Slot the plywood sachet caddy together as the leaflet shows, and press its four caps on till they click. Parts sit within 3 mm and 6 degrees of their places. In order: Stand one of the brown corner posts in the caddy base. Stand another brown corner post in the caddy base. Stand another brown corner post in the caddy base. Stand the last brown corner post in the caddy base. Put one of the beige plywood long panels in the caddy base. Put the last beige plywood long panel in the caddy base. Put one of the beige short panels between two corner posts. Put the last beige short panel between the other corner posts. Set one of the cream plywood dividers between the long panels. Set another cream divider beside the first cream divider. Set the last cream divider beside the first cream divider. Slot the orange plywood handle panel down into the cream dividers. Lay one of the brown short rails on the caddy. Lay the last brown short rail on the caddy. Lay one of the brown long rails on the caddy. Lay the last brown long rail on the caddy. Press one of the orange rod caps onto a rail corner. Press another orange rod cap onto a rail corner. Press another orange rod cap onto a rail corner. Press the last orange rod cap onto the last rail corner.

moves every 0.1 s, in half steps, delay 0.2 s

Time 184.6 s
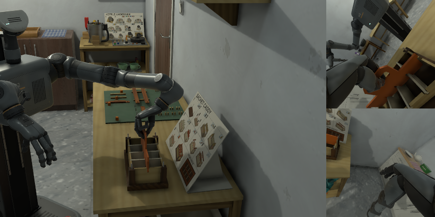C524 R404649498500600500588500452096t517487622i529606623m506607625r482607621e311657509 L484677584494595469599508508000t516458622i524449624m506450623r487458558e443636649

L502516501502500501500
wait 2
L502508501
L500500500500500500500
L500500500
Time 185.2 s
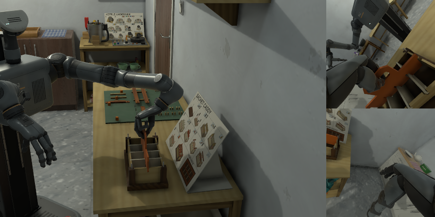C524 R404649498500600500588500452096t517487622i529606623m506607625r482607621e311657509 L484677584495595470599508507000t516458622i524449624m506450623r486457557e443635649

hold
hold
hold
hold
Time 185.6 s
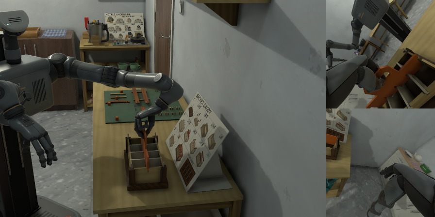C524 R404649498500600500588500452096t517487622i529606623m506607625r482607621e311657508 L484677584495595470599508507000t517458622i524448624m506450623r486457557e443636650

Lt501496499i500501500m500499500r500501502
Lt501505501i501494501m500492501r500502506
Lt500510502i501489501m500487502r500501507
Lt500511501r500501506
Lt500511501r500501505
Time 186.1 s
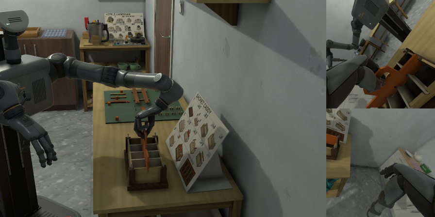C524 R404649498500600500588500452096t517487622i529606623m506607625r482607621e311657509 L484677584495595470599508507002t517461622i524443624m506443624r487459562e443636650

Lm500498500
Lt500502501i500499500
Lt500499501
L499494502499498497500t500498500
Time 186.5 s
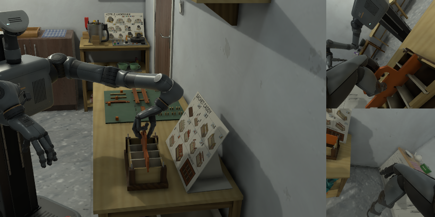C524 R405649498500600500588500452096t517487622i529606623m506607625r482607621e311657509 L484677584495595470599508507018t517472624i525437625m506437625r487460567e443636650

L499490502495496496500
L499490502493496496500e510504535
L499490502493496496500
L499490502495496496500
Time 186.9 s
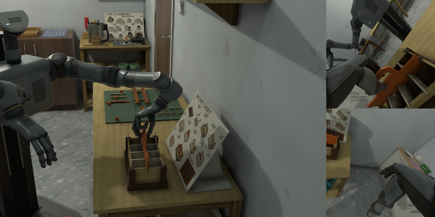C524 R405649498500600500588500452096t517487622i529606623m506607625r482607621e311657509 L484675584498595467599506509016t517470624i525437625m506437625r487460567e444637655

L497490501495496496500
L497490503495494496500
L499490504495494496500
L499490504495496496500
